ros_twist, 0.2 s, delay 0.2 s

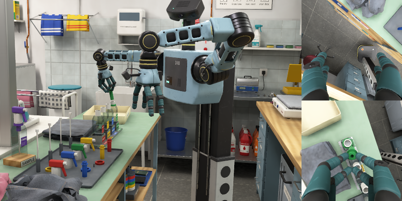R 176 -710 272, -27 -8 -96, -55 83 9, 14, tips 19 -14 131, 19 16 131, -19 7 128, -19 -7 129. L 429 367 362, 0 0 -100, 0 -100 0, 112, tips 19 66 131, 19 -66 131, -19 -66 131, -19 66 131. Base. Camera 979 1504 599, -44 -88 -16, -90 44 2

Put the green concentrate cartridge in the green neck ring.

right_twist: {linear: {x: -0.002, y: -0.004, z: 0.001}, angular: {x: -0.01, y: -0.01, z: -0.02}}
right_gripper: {position: 0.000}
right_thumb: {thumb_x: 0.000, thumb_y: 0.000, thumb_z: 0.000}
right_index: {index_x: 0.000, index_y: 0.000, index_z: 0.000}
right_middle: {middle_x: 0.000, middle_y: 0.000, middle_z: 0.000}
right_ring: {ring_x: 0.000, ring_y: 0.000, ring_z: 0.000}
left_twist: {linear: {x: 0.000, y: 0.000, z: 0.000}, angular: {x: 0.00, y: 0.00, z: 0.00}}
left_gripper: {position: 0.112}
left_thumb: {thumb_x: 0.000, thumb_y: 0.000, thumb_z: 0.000}
left_index: {index_x: 0.000, index_y: 0.000, index_z: 0.000}
left_middle: {middle_x: 0.000, middle_y: 0.000, middle_z: 0.000}
left_ring: {ring_x: 0.000, ring_y: 0.000, ring_z: 0.000}
cmd_vel: {linear: {x: 0.000, y: 0.000}, angular: {z: 0.00}}
